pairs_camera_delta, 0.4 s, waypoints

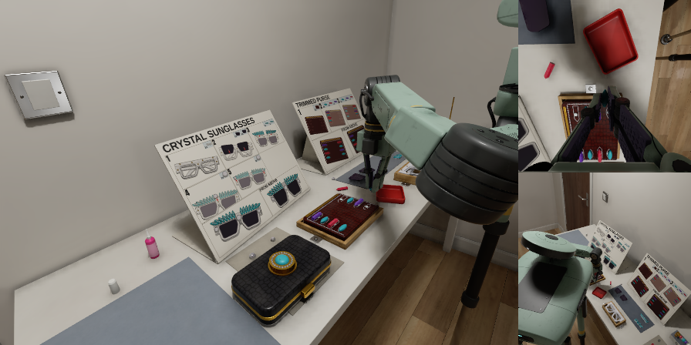R 316 30 698, 10 91 39, 66 23 -71, 10. Base. Camera 401, -10 -92 -39

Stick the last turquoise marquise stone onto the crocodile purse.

position x=-26 y=+44 z=-24 rotation rx=-0.5 ry=-1.1 rz=-0.3 grip=-3 | base forward=+0 left=+0 turn_left=+0.0
